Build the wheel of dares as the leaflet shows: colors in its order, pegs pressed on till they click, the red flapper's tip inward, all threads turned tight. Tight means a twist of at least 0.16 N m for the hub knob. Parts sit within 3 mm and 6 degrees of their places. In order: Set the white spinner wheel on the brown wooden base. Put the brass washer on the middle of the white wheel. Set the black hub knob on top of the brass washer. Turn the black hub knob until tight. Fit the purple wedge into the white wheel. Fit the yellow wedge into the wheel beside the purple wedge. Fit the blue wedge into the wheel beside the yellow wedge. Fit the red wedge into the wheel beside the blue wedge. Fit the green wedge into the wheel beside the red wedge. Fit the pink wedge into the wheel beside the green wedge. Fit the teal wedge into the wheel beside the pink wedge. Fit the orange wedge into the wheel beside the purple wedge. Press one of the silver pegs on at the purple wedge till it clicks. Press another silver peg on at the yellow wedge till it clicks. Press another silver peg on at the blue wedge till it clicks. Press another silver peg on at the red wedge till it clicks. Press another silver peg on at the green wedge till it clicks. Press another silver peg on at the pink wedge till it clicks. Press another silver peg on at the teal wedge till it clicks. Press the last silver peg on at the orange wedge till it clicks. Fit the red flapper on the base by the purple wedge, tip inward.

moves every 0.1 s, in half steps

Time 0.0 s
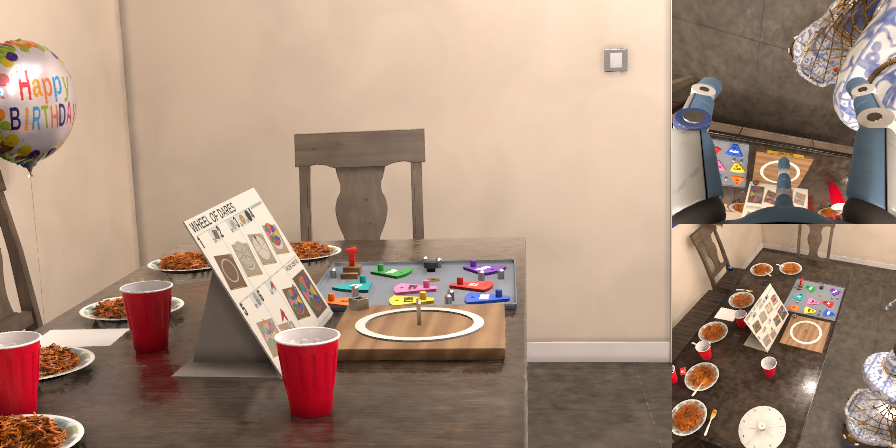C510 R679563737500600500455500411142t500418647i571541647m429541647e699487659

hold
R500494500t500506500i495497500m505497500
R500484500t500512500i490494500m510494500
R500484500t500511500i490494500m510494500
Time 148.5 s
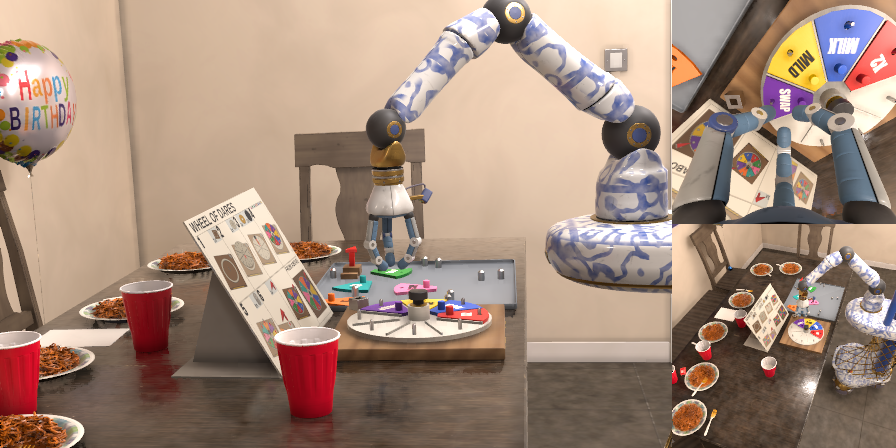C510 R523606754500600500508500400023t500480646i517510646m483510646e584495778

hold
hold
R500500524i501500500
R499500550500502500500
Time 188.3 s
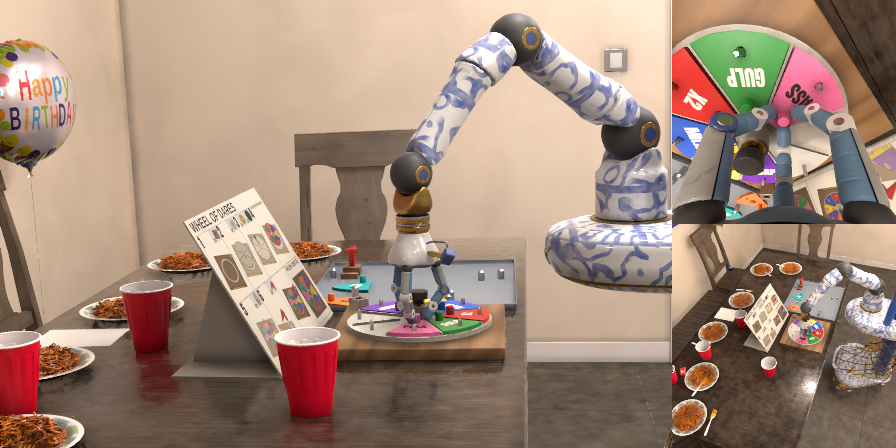C510 R530624721499600500400499490021t500481646i516509646m484509646e583505749

R500490500
R500484500
R501478503t500499500i501501500m499501500
R500460509
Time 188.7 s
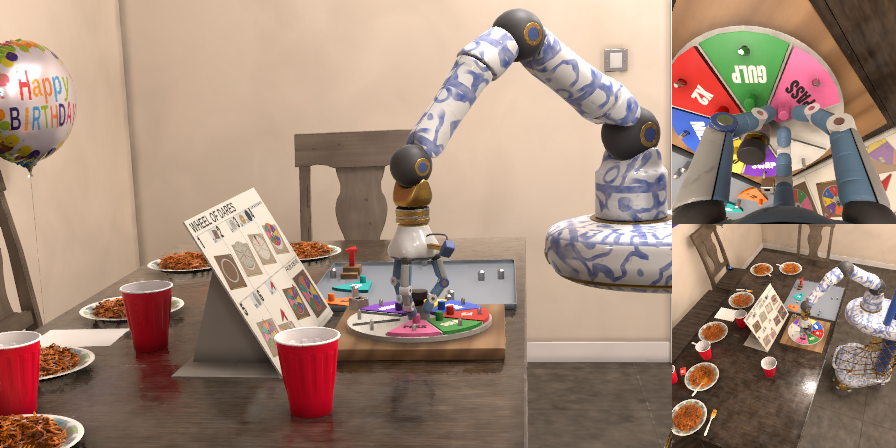C510 R530620721499600500400499490022t500481646i516510646m483510646e585504750

R497444521
R490442555
R485450590500504500500
R483464613500508500500
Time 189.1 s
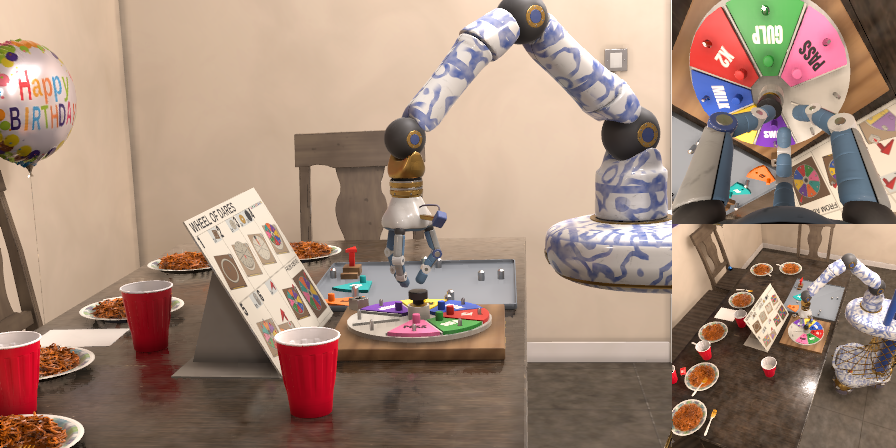C510 R528608735498600499400498492023t500480646i517510646m483510646e588496758

R481478623501508498500
R479492627501510498500
R478498629501512498500
R480498630500512500500
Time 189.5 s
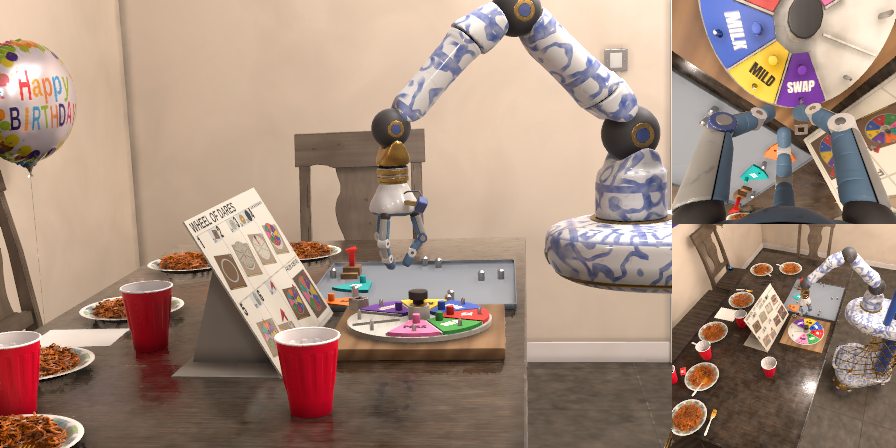C510 R524606762499600499400499500023t500480646i517510646m483510646e588492771

R478498629500514500500
R478500629502514501500
R479500627503514499500
R480500630501514498500
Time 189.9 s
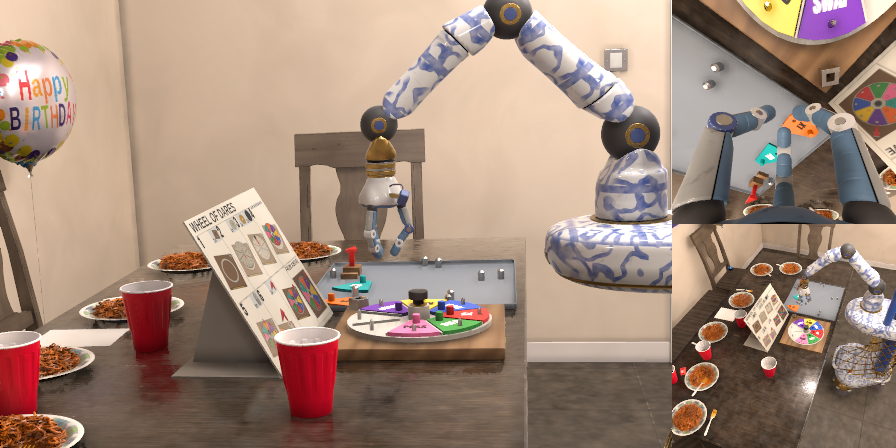C510 R520606790500600500401500510023t500480646i517510646m483510646e585493783

R480500630500514500500
R481500628502514501500
R479498627502512501500
R478500629500512500500
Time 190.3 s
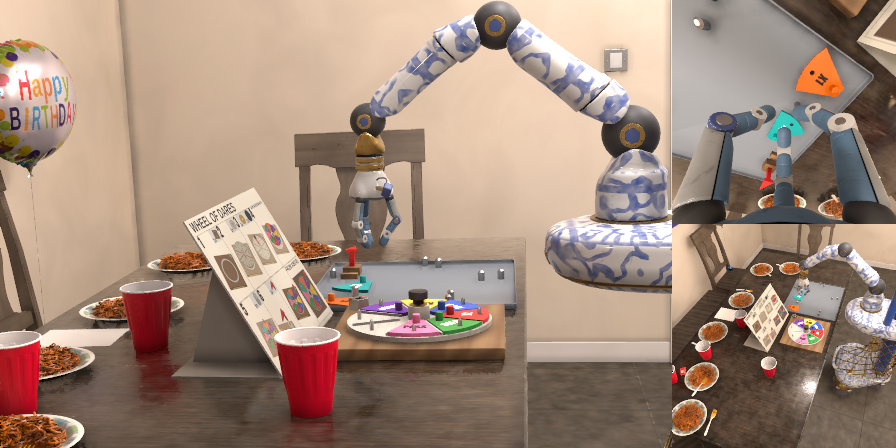C510 R517606817500600500402500520023t500480646i517510646m483510646e582498796

R479508627500512500500
R483532613502510501500
R486556593502508501500
R488566569
